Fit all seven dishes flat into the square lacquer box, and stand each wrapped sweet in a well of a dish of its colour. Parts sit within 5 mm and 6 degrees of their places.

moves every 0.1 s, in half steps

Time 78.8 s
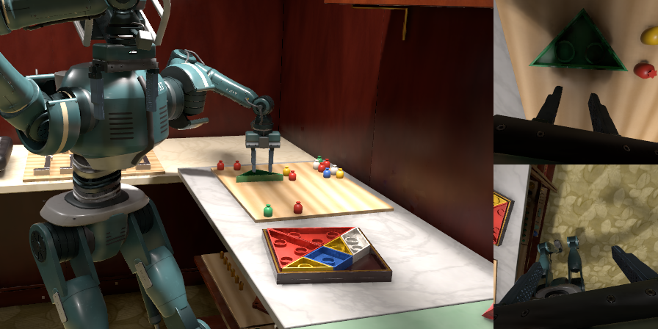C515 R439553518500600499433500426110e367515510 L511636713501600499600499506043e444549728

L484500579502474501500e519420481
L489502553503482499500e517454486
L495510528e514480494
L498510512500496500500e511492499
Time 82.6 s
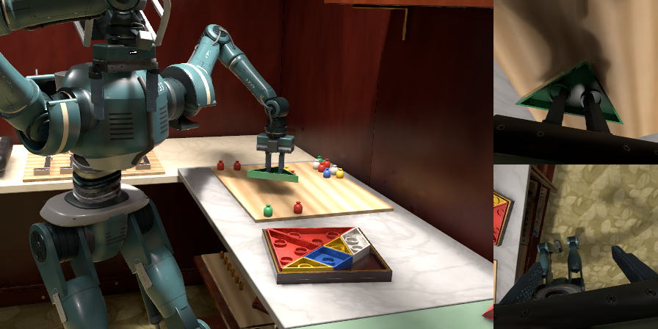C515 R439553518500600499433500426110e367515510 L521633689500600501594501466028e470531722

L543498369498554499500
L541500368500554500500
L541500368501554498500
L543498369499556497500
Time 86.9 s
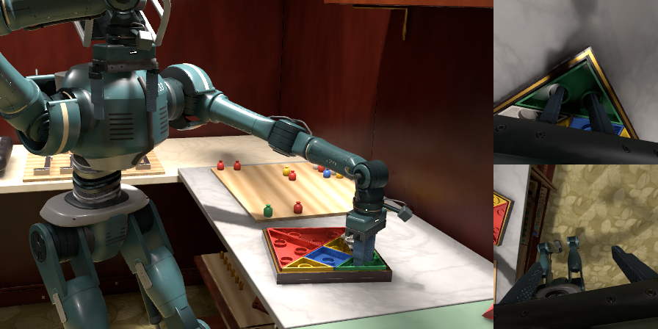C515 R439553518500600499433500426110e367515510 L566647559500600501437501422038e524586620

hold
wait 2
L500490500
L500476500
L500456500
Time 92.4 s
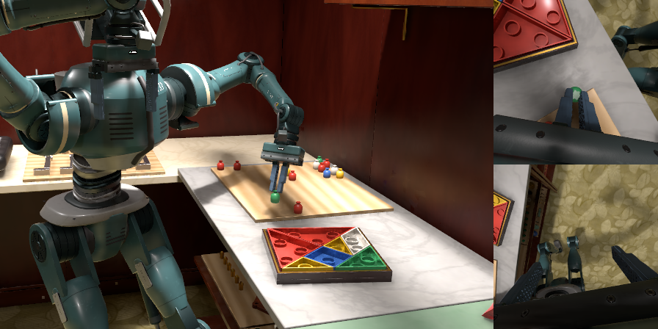C515 R439553518500600499433500426110e367515510 L519627630482591462410500543011e501553716

L563500386
L566500376
L569498375e580594391
L569498375e567576381
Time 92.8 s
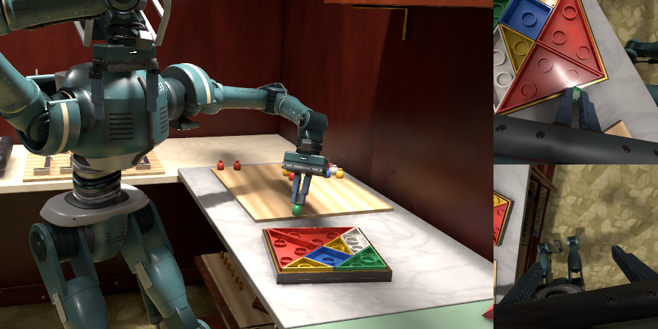C515 R439553518500600499433500426110e367515510 L533628605481591462409499542011e520575697

L569498375
L566500376
L569500375
L568500379
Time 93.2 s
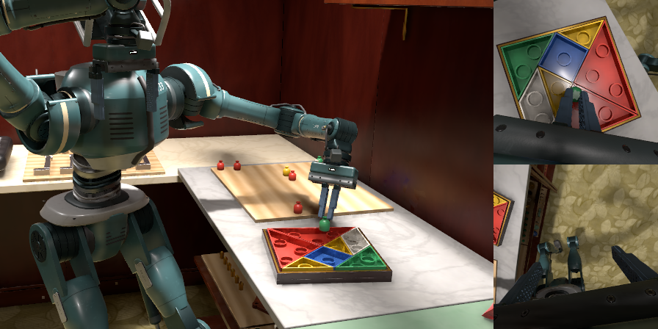C515 R439553518500600499433499426110e367515510 L548627579481591462409499542011e530586668

L563500386
L553502404
L544508426
L531524453
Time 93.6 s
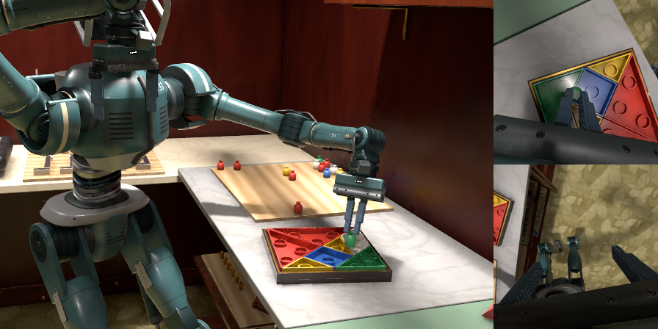C515 R439553518500600499433500426110e367515510 L559628558481591462409499542011e531585642

L518536476
L509534492
L505524497
L504512501
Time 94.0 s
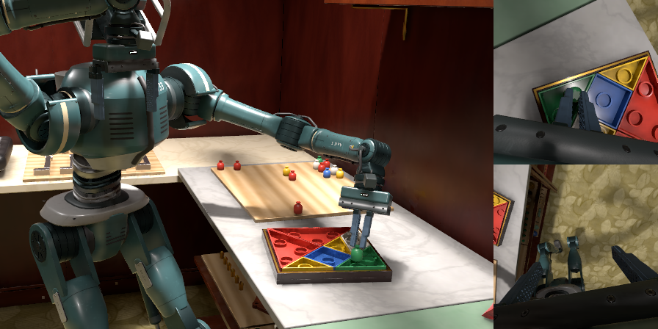C515 R439553518500600499433500426110e367515510 L561635554482591462409500542011e530587638

L501506503
hold
hold
L504508501
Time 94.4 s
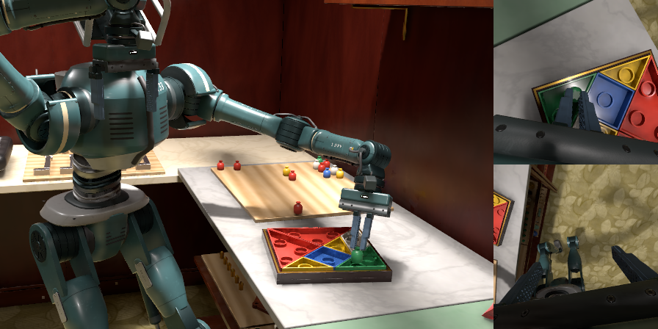C515 R439553518500600499433500426110e367515510 L561635554482591462409500542011e530587638

L506516500
L504518499
L501514498
L500514500
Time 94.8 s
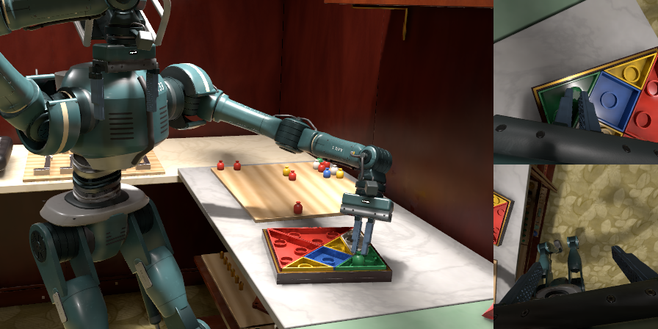C515 R439553518500600499433500426110e367515510 L562639554482591462409500542011e529588637

L500512500
L500508500
L500504500
L500502500
hold
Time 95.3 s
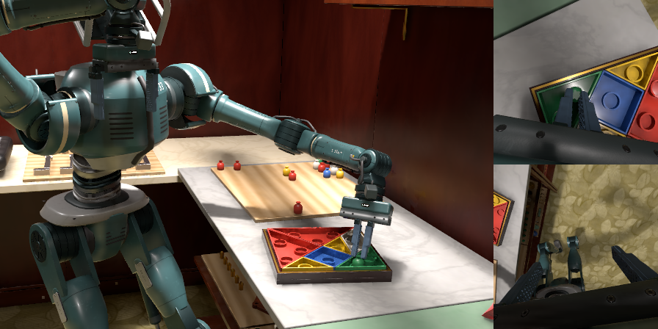C515 R439553518500600499433500426110e367515510 L562640554482591462409500542011e529589637

hold
L500502500500500500510
L500502500500500500508
hold
hold
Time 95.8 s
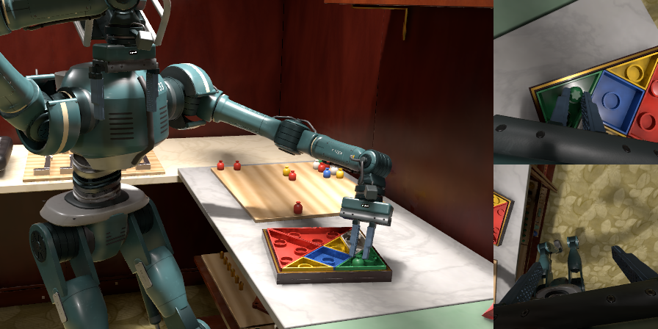C515 R439553518500600499433500426110e367515510 L562641555482591462409500542019e529589637

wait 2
L500490500
L499480502
L498470508
L495468517500500500503
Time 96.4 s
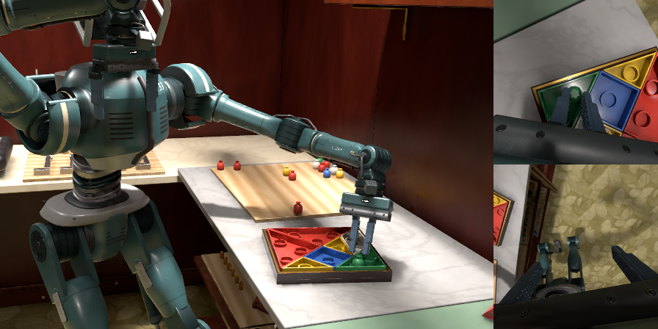C515 R439553518500600499433500426110e367515510 L562637555482591462409500542019e530587638

L490478539
L483492560
L477500587499500502500
L471500606
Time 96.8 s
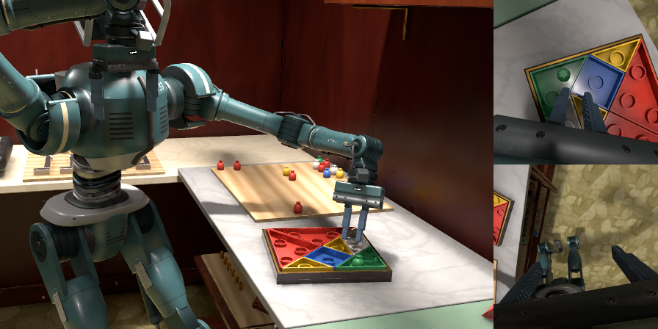C515 R439553518500600499433500426110e367515510 L558634567483591462409500542022e531588653

L467502619
L465502625
L464500627
L465500625
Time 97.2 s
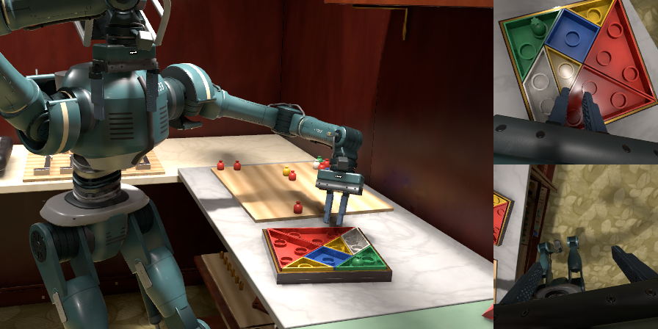C515 R439553518500600499433500426110e367515510 L551634593483591461409501542022e526585681

L467502626
L466502628
L466500628
L465500625500500500500
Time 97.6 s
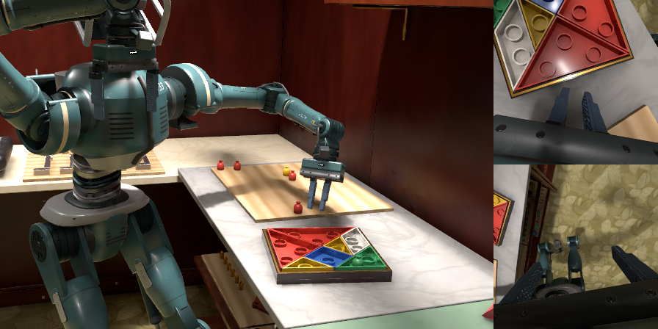C515 R439553518500600499433500426110e367515510 L543634620482591462409500542022e515570704

L467502618
L470502608e436418549
L476500589
L483500566
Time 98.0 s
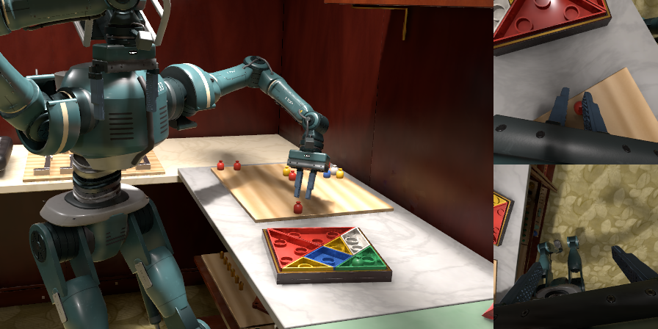C515 R439553518500600499433500426110e367515510 L537634642483590461409501542022e502553715

L491506541
L496510520
L498508508
hold
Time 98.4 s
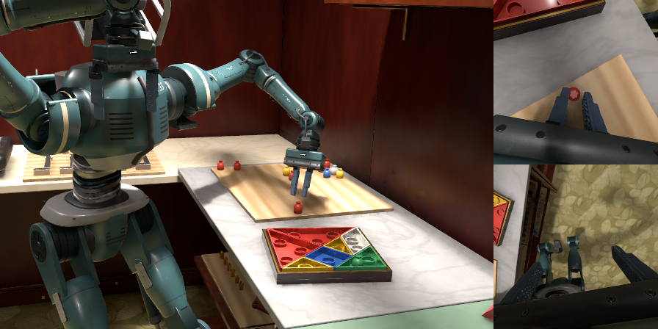C515 R439553518500600499433500426110e367515510 L535635648482590461409500542022e499550717

hold
hold
L503508499
L503516499
L503520499
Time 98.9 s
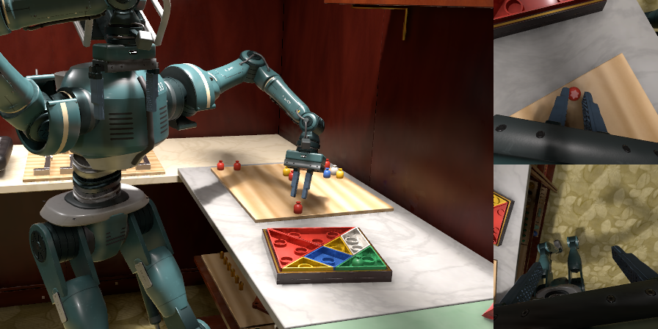C515 R439553518500600499433500426110e367515510 L535637648482591462409500542022e500550716

L501520498
L500516500
L500510500
L500506500
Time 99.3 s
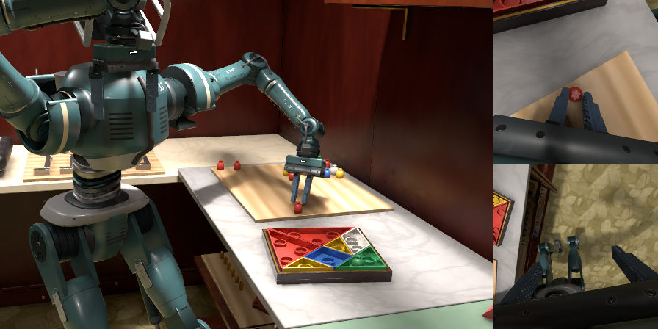C515 R439553518500600499433500426110e367515510 L536640648482591461409500542022e501552716

hold
L500500500
hold
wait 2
L500500500502498501478
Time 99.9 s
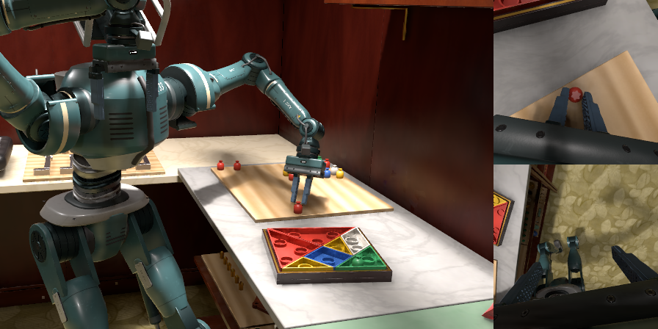C515 R439553518500600499433500426110e367515510 L536641648482591462409500542022e501552716

hold
L500500500500500500500
hold
hold
L500500500
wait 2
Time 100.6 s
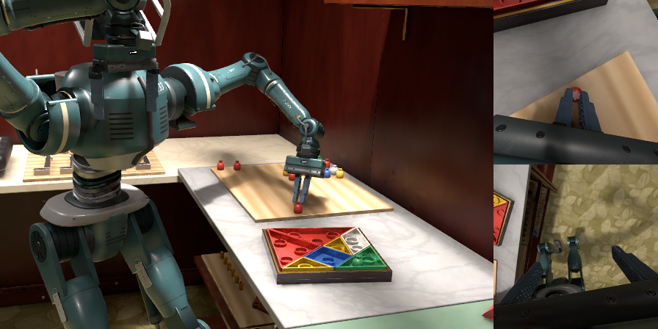C515 R439553518500600499433500426110e367515510 L536641648482591462409500542011e501552716

L500490500
L500478500
L500458500
L498446499
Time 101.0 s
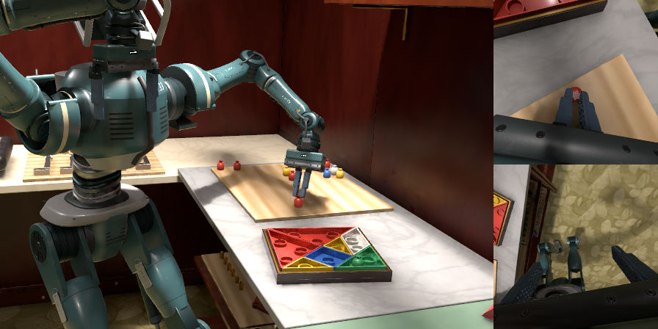C515 R439553518500600499433500426110e367515510 L536634648482591462409500542011e500550716

L497448491
L496462478
L493480456
L488494431
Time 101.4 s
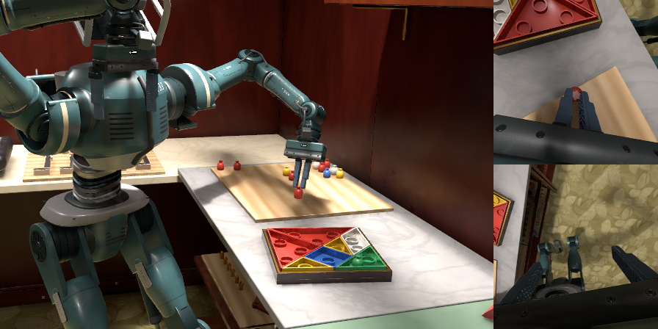C515 R439553518500600499433500426110e367515510 L534627641482591462409500542011e499549717

L482500404
L482500385
L479500374
L478500369
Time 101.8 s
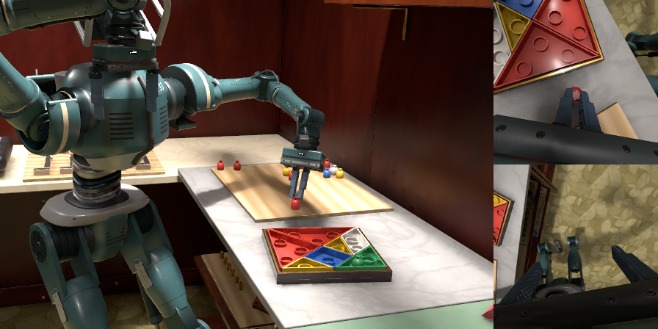C515 R439553518500600499433500426110e367515510 L531628617482591462409500542011e511564709

L479498368
L479498368e560590395
L478498369
L476498369500502500500
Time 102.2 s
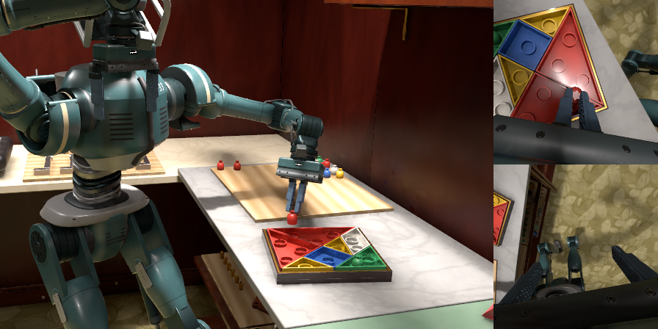C515 R439553518500600499433500426110e367515510 L526627589482591462409500542011e524584687

L476500375
L480500383
L484506403
L487512427
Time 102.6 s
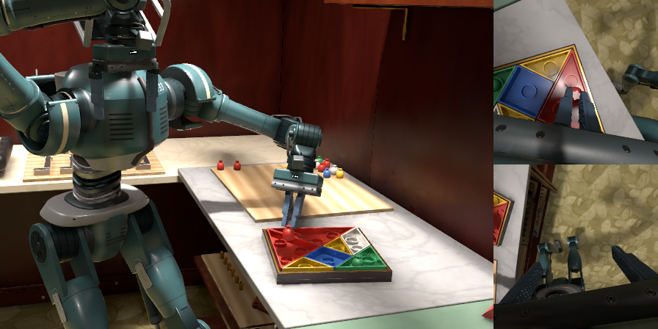C515 R439553518500600499433500426110e367515510 L523628566482591463409500542011e529592662

L493526456
L496536480
L498534493
L501522498
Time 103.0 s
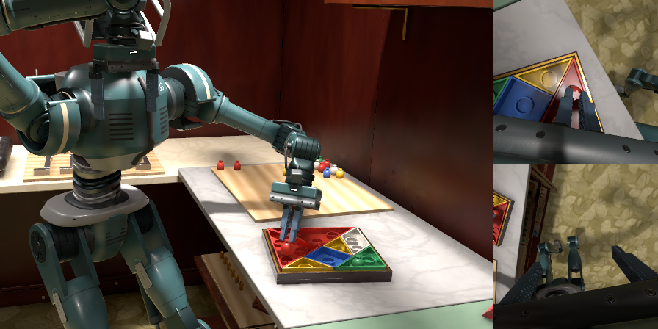C515 R439553518500600499433500426110e367515510 L522635561482591462409500542011e528595656

L502510501
L499504502
hold
hold
L502506501
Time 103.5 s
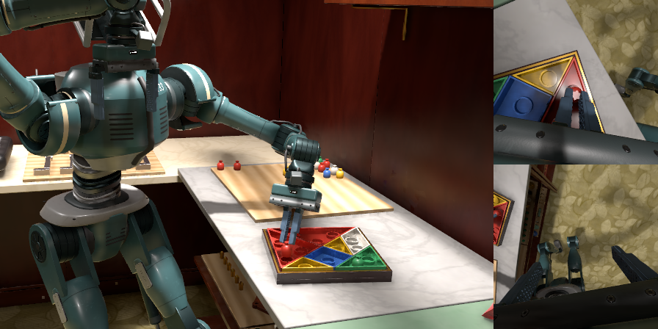C515 R439553518500600499433500426110e367515510 L522636561482591462409500542011e528596656

L503512499
L503516499
L500514500
L500514500
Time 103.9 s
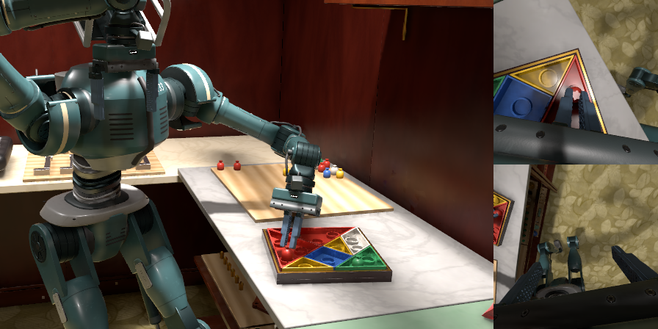C515 R439553518500600499433500426110e367515510 L522638561482591462409500542011e528597656

L502512501
L500508500
L500504500
hold
hold
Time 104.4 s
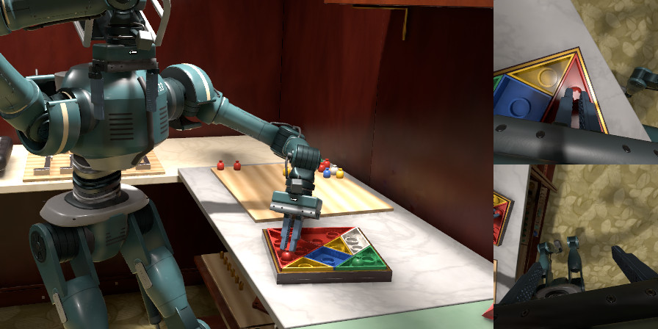C515 R439553518500600499433500426110e367515510 L522640561482591462409500542011e527598656

L500504500500500500510
L500504500500500500508
hold
hold
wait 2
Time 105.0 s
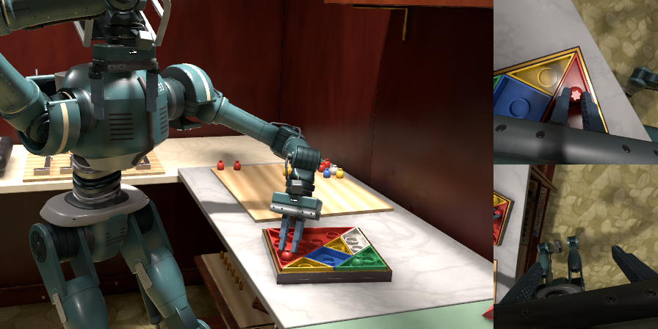C515 R439553518500600499433500426110e367515510 L522641561482591462409500542019e527598657

L500488500
L499476502
L500470513
L502472526500498500500
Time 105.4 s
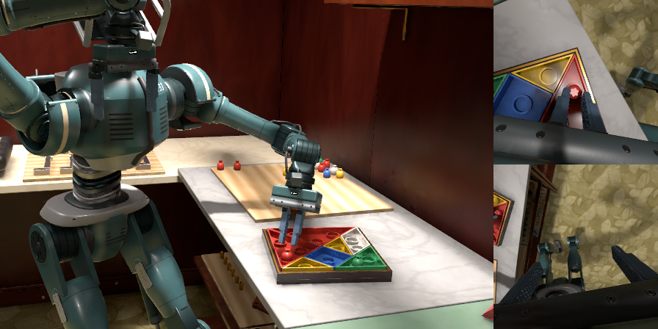C515 R439553518500600499433500426110e367515510 L522636563482591462409500542019e528596657

L507482552
L509494578500496500500
L511500606500494500500
L510500627500494500500
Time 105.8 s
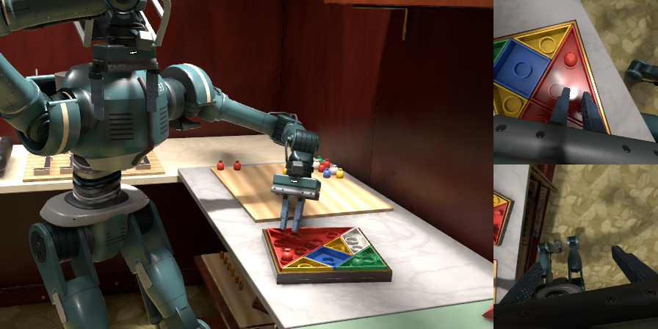C515 R439553518500600499433500426110e367515510 L524634582484591461408501539019e527592674

L514500636500494500500
L514502636499494502500
L513502638501494503500
L513502638502494501500
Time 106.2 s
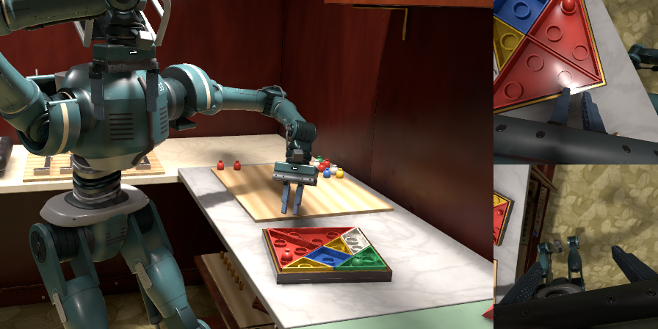C515 R439553518500600499433500426110e367515510 L526634611485591460406500535019e517575701

L515500639500494500500
L515500639500494500500
L516500641500494500500e421394544
L516500641500494500500
